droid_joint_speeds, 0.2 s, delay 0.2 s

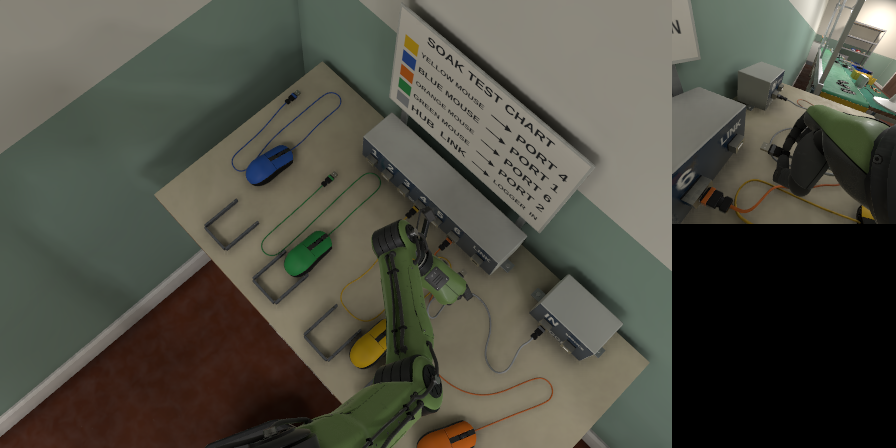R joints 9 37 65 -102 148, 321 -575 51, 7 -31 -95, -92 -39 6, 3, tips 18 34 106, 18 58 108, 7 45 63, -10 43 56. Torso joints 826. Base. Camera 65 -237 1376, 33 -11 -94, -34 -94 -1

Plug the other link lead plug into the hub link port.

[0.00, 0.01, 0.02, -0.02, 0.00, 1.00, 0.000, 0.000, 0.000, 0.000, 0.000, 0.000, 0.000, 0.000, 0.000, 0.000, 0.000, 0.000, -0.029, 0.000, 0.000, 0.00]
